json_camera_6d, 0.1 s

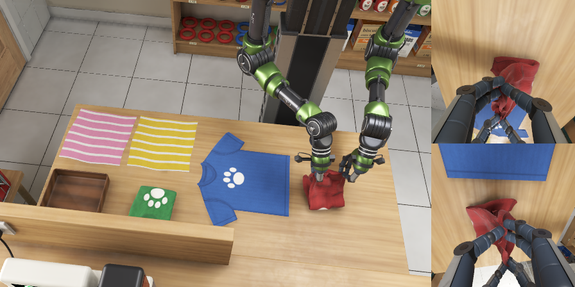R 365 105 1416, 13 45 89, 0 -89 45, 0, tips 0 -6 143, 12 9 146, -12 9 145. L 466 107 1418, -19 44 88, -4 89 -46, 0, tips 0 5 143, 12 -6 145, -12 -9 146. Base. Camera 1356, 4 -56 -83
{"right": {"position": [0.365, 0.105, 1.416], "rotation": [-0.992, 0.059, 0.114, -0.002, -0.892, 0.451], "gripper": 0.000, "thumb": [0.000, -0.006, 0.143], "index": [0.012, 0.009, 0.146], "middle": [-0.012, 0.009, 0.145]}, "left": {"position": [0.466, 0.107, 1.418], "rotation": [0.980, 0.122, 0.156, -0.038, 0.889, -0.456], "gripper": 0.000, "thumb": [0.000, 0.005, 0.143], "index": [0.012, -0.006, 0.145], "middle": [-0.012, -0.009, 0.146]}, "base": [0.000, 0.000, 0.000]}

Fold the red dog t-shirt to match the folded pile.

{"right": {"position": [0.364, 0.113, 1.389], "rotation": [-0.992, 0.060, 0.107, -0.009, -0.905, 0.425], "gripper": 0.000, "thumb": [0.000, -0.002, 0.142], "index": [0.012, 0.005, 0.144], "middle": [-0.012, 0.005, 0.144]}, "left": {"position": [0.467, 0.115, 1.391], "rotation": [0.981, 0.116, 0.157, -0.039, 0.903, -0.427], "gripper": 0.000, "thumb": [0.000, 0.003, 0.142], "index": [0.012, -0.003, 0.144], "middle": [-0.012, -0.004, 0.144]}, "base": [0.000, 0.000, 0.000]}
